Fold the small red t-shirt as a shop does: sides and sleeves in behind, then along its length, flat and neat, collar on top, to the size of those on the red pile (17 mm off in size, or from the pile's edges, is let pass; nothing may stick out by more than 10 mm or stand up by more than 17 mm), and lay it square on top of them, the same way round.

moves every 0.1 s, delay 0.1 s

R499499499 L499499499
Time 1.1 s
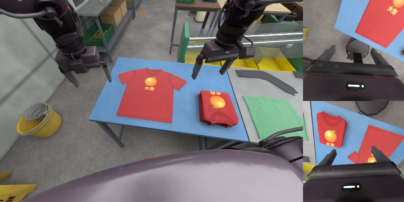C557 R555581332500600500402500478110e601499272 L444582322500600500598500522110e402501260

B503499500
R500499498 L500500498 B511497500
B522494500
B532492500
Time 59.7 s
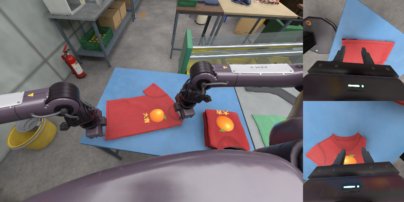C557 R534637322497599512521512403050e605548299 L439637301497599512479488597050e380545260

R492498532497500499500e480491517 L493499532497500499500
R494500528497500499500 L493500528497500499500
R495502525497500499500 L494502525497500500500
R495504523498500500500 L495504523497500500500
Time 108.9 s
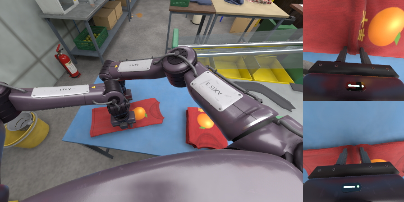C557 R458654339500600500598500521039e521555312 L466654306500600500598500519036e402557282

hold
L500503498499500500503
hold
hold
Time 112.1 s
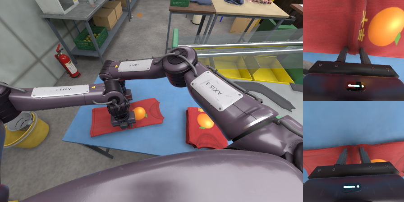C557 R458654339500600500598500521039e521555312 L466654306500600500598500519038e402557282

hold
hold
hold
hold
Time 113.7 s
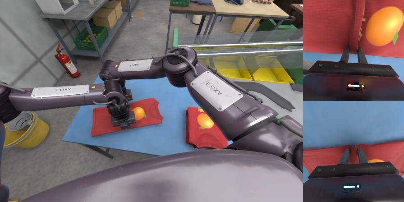C557 R458654339500600500598500521023e521555312 L466654306499600500598500519022e402558282

L500503498
hold
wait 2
R502502500500500500496 L500503498500500500497
hold
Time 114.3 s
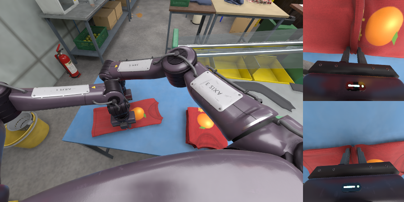C557 R458654339500600500598500521023e521556312 L466654306500600501598500519022e402558282

hold
R501502499 L500503498499500500497
R501502499500500500497
hold
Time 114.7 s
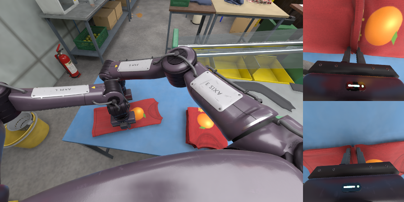C557 R458654340500600500598500521016e520556312 L466654306500600501598500519016e402558282

R502502499500500500492 L501503499500500500492
R502502499500500500492 L501503499500500500492
hold
L500503498
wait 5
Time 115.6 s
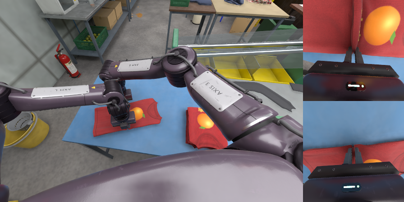C557 R458654340500600500598500521009e521555312 L466654306500600501598500519009e402558282

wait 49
R502499500500501500500 L501500498
R503496500 L501497498
R503493500 L502494499
R504490499 L502491499499501500500
R504488499500501500500 L503489499
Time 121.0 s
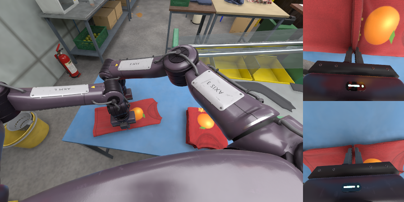C557 R459652339500600500598500520009e523554312 L466652305500600500598500519008e402556282

R505488499 L503488499500501500500
R505488499500502500500 L503487499
R505487500 L503487500500502500500e500490501
R506486500500502500500 L503486500e502488502
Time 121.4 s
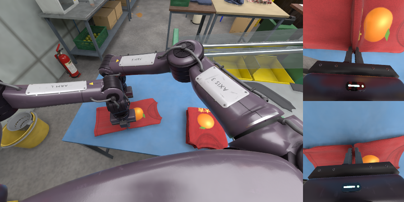C557 R460647340500600500598500518009e525551313 L467647305500600500599500517008e402553282

R507485500 L504485500500502500500e503485503
R507484500500502501500 L504484500500503500500e504482502
R508483501500503500500e506487502 L504484500500503500500e504484502
R509483501500504500500e505485501 L505484500500503500500e502488501
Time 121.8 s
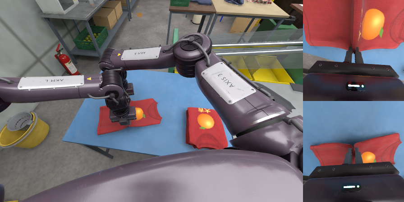C557 R463641340500600500599500515009e529546315 L468641306500600500599500513008e403547283

R509483500500504500500e507486501 L504483500500504500500e504485501
R510482501500504500500e507485501 L504481500500504500500e507479501
R510481500499504500500e507484500 L505481500500504500500e506475500
R511481501500505500500e508485500 L505481500500505500500e509476500
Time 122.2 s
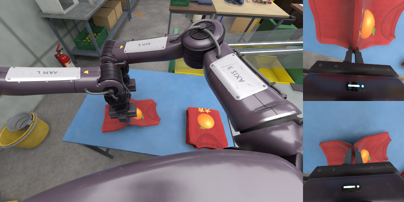C557 R467633341500600500600500509009e533538315 L470633306500600500600500507008e405537283

R511481500500505500500e508484499 L505481500500506501500e507481500
R512480500500506500500e508483498 L505480501500506500500e504487499
R513480501500506500500e509485499 L505480501500505500500e503488498
R513480501500506500500e510485498 L505480501500506500500e506483498
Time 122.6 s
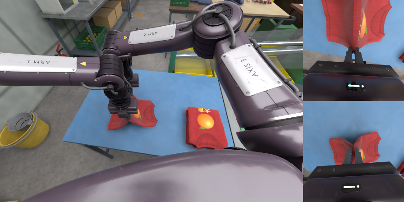C557 R471624342500600500600500501009e538530315 L472624307500600500600500499008e407529282

R513479501500507500500e509483497 L505480501500507500500e507478496
R514479500500507500500e510485497 L505479501500507500500e506481496
R514479500500507500500e511488497 L505479501500507500500e505487497
R514479501500507500500e510486496 L505479502500507500500e505488497
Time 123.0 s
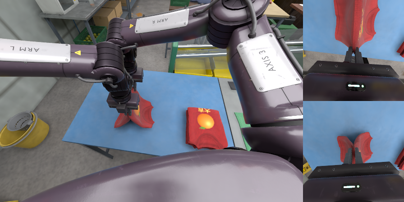C557 R477615342500600500600500490009e544523314 L474615308500600500599500488008e409521280

R514478501500508500500e509484494 L505479502500507500500e507483495
R515478500500508500500e510485495 L505478502500508500500e509479493
R515479499499508500500e510485494 L506478501500508500495e508482494
R515480499499509499500e508484493 L505480501500509500500e507487495
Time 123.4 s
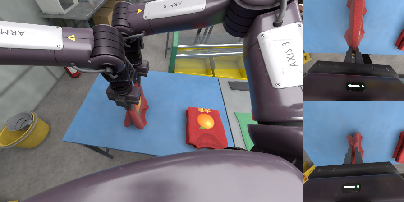C557 R483606343500600500598500479009e550516311 L476606309500600500597500477008e412513277

R516481499500510499500e509487493 L504482502500510500500
R518482496500511498500e510487493 L504482502499511499500
R519482494499513498500e509485491 L504482500499513498500
R519483492499514497500e506484489 L504483498499514497500
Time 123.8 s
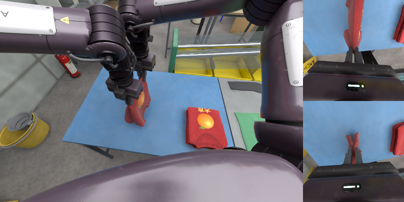C557 R491598342501600499593498463009e555509307 L478598310501600499592499462005e414508275

R519484490498514496500e505485489 L504484497499514497500
R518486488498514496500e506489492 L503486497498514497500
R518489487498514497500e507490492 L504489497498514496500
R518491487498513497500e507490491 L505491497498514497500
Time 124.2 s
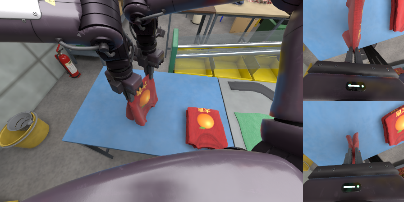C557 R499591338506600496582493444008e559503303 L479591309506600496582493443005e413506273

R517491486497512497500e507492493 L505491495498513497500
R517492484497512497500e508492493 L505492493497512497500
R516493482498512497500e508492491 L506493492497512497500
R515494481498512497500e509494492 L506495492498512498500
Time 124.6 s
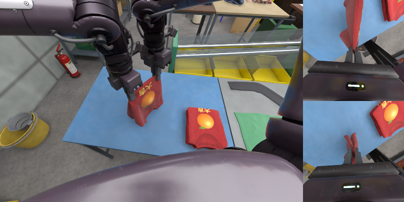C557 R506588332509599491570487429008e564499298 L481588308509599491569487428005e413505272

R514495481497511498500e509494492 L505495491498511498500
R513496481497510498500e508493491 L505495490497510498500
R512497481497509498500e508496493 L505497490497510498500
R509497482498508498500 L504498491498509498500
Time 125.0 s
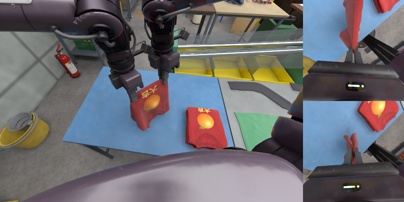C557 R512586324510598486557482419008e569496294 L484586304510598485555482419005e414504272

R508498483498508498500 L503498491498508499500
R507498484498508499500 L502498491498507499500
R507499484498507499500 L502499491498507499500
R506499484498506499500 L503499490498506499500
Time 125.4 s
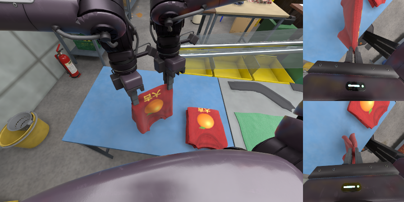C557 R516585317510598482546479414008e574497293 L485585301510598481545479413005e415503272

R505499485498505499500 L503499491499506499500
R505499486498504499500 L502500492499505499500
R504499487498504499500 L501500492498504499500
R503499489499504499500e504498497 L501499492498504499500
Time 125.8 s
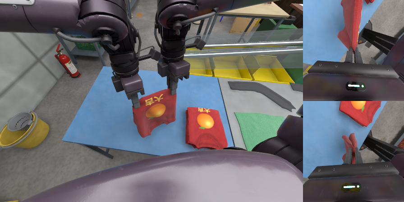C557 R519585311510597478539476411008e578498293 L486585297510597478538476410005e415503272

R502499490499503500500e503496495 L501499493499504500500
R502499490499503500500e503496495 L501499493500503500500
R502500491499503500500e501497496 L501499494500502499500
R501499494 L500500496499502499500
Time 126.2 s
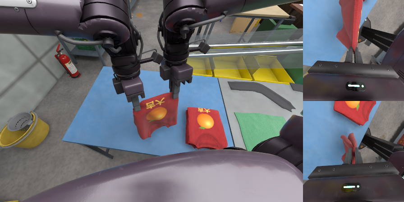C557 R520585307509597476534474410008e580497290 L487585295509597476533475409005e415503272

hold
L499499499500500500500
L500499499
hold
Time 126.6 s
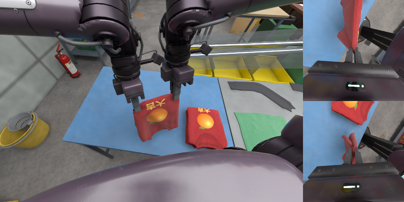C557 R520585307509597475534474410008e580496290 L487585294509597476532474409005e416503272

hold
hold
R499499499
R498499499 L498499498
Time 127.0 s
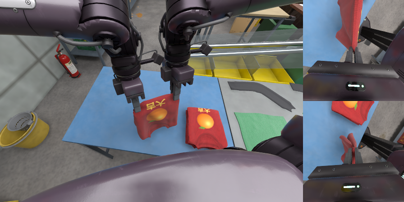C557 R520585307509597476534474410008e580496290 L487585295509597476532474409005e416503272

hold
R499500498
hold
L500500499
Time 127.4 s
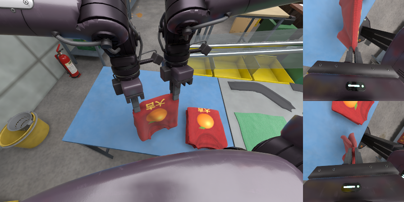C557 R520585307509597476534474410008e580497290 L487585294509597476532474409005e415503272

hold
hold
hold
hold
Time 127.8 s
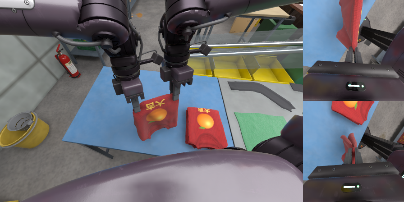C557 R520585307509597476534474410008e580497290 L487585294509597476532474409005e415503272

hold
hold
hold
hold
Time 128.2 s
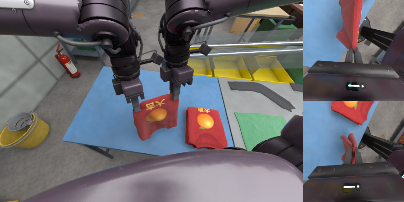C557 R520585307509597476534474410008e580497290 L487585294509597476532474409005e415503272

hold
hold
hold
hold
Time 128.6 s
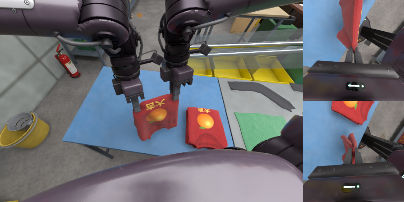C557 R520585307509597476534474410008e580497290 L487585294509597476532474409005e415503272

B500500499
B500497492
B501492479
B501487465
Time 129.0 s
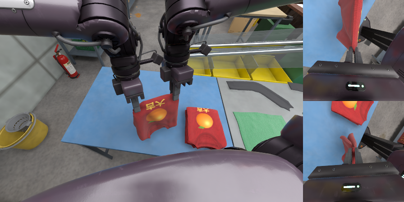C557 R520585307509597476534474410008e582497290 L487585295510597476532474409005e417503272

B501483452
B501479441
B501477434
B500475430
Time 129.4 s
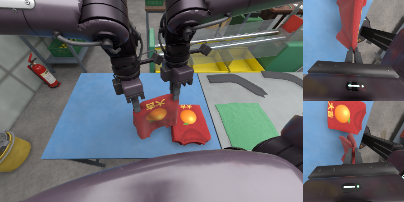C557 R520585306509597475534474410008e580496290 L487585294509597475532474409005e416503272

B500475429
B501476431
B501478437
B501481446
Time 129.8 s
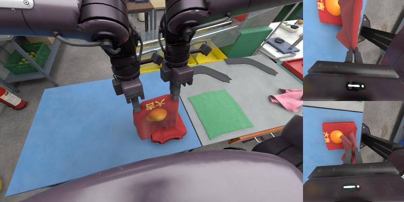C557 R519585306508597475534474410008e580497290 L487585294509597476532474409005e415503272

B501485457
B500489469
B500494484
hold
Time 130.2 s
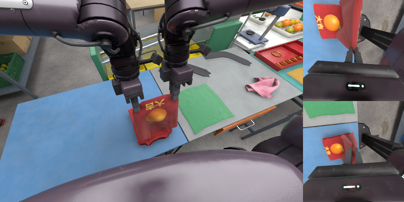C557 R519585306508597475534474410008e579496290 L486585294509597476532474409005e414503272

hold
hold
hold
hold
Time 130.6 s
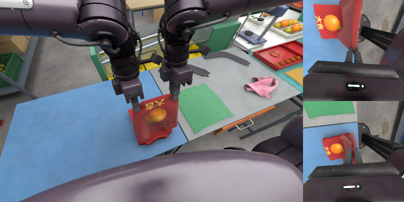C557 R520585307509597475534474410008e581497290 L487585294509597476532474409005e416503272

hold
hold
hold
hold
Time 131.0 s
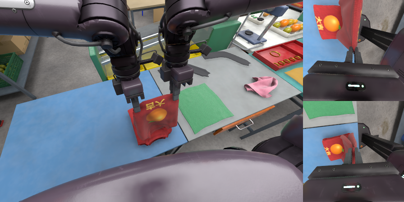C557 R520585307509597476534474410008e580497290 L487585294509597476532474409005e415503272

hold
hold
hold
hold
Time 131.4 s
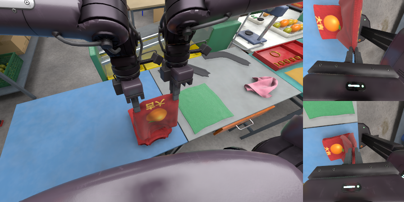C557 R520585307509597476534474410008e580497290 L487585294509597476532474409005e415503272

hold
hold
hold
hold
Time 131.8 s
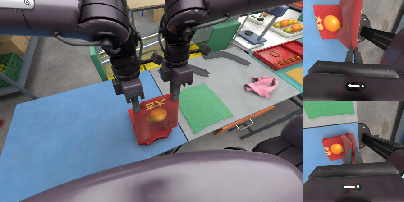C557 R520585307509597476534474410008e580497290 L487585294509597476532474409005e415503272

hold
hold
hold
hold
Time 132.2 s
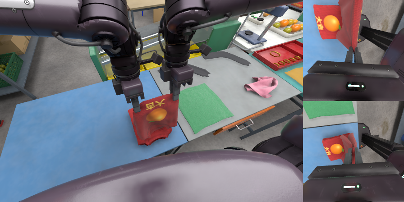C557 R520585307509597476534474410008e580497290 L487585294509597476532474409005e415503272

hold
hold
hold
hold
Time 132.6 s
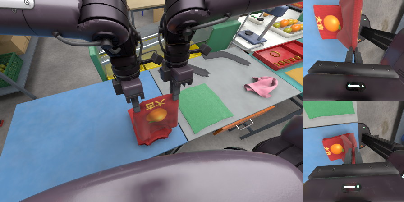C557 R520585307509597476534474410008e580497290 L487585294509597476532474409005e415503272

R500499496 L500500496
R501499493500500499500 L500500493
R501499492499500499500 L501499491499500499500
R501499491 L501499490
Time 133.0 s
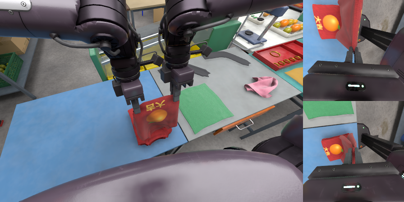C557 R520585305510596475534473410008e581497290 L487585292510596475532473409005e414504272

R501500490499500500500 L501500490499500500500
R502500489499500499500 L502500489499500499500
R502500488498500499500 L502499488498500499500
R501499488498499499500 L501499488
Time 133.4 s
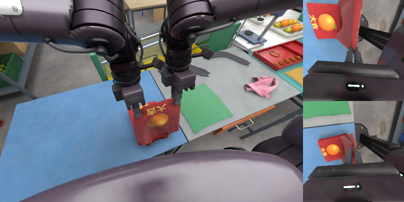C557 R521586300510596473534471410008e582497290 L488585288511596473533471410005e413505272

R502500487498499499500 L501500487498501499500
R502500486498500499500 L502500485497500499500
R502500486498500499500 L503500485497500499500
R503500486498500499500 L503500485498500499500
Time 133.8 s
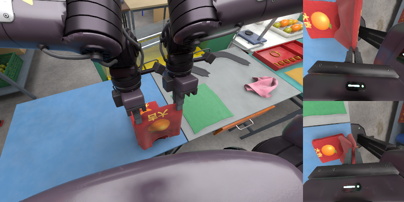C557 R522586295512595470534468412008e583498290 L489586283512595470532468411005e411507273

R503500484497500499500 L503501484498500499500
R503501483497500499500e502501499 L503501484497500499500
R503502483497500499500e502501499 L503502483497500498500
R503503483497500499500 L503503482497500498500
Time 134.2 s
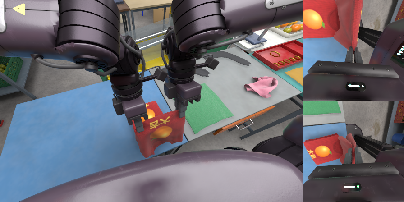C557 R523586288513593466534464413008e585498289 L491586276513593466532464412005e409509273

R503505483496499499500 L503505482496500499500e497505502
R503506484496499499500 L503506483496500499500
R504507485497500499500 L504507485497500498500
R504508487497500498500 L504508487497500498500
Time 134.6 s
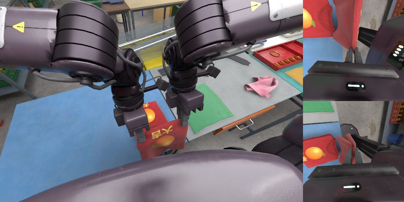C557 R525589282515591462534459415008e587501291 L492589269515591462532459415005e408512275

R503511488497500498500 L504511488497500499500
R503514490497500499500 L503515489497500499500
R501515495 L501515495
R499513501 L499513501499501499500
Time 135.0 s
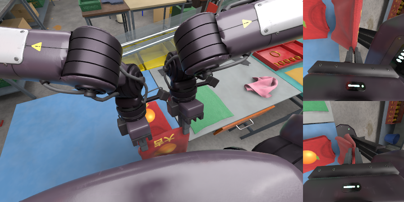C557 R526595278517589458533455417008e586504294 L494595265517589458531455416005e408517278

R496510507 L496510507
R494506511e488498506 L494507511
R494503513e487496504 L493503513
R494501514 L494501513
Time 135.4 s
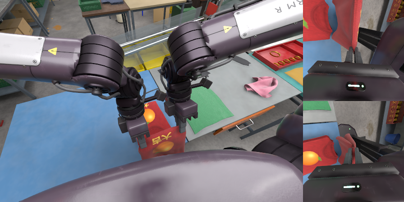C557 R524599283517589458533455417008e582504296 L492599270517589458531454416005e408518278

R494501513 L494500513
R495500512 L494500513500500500500
R495500511 L495501512
R495501511 L495501511
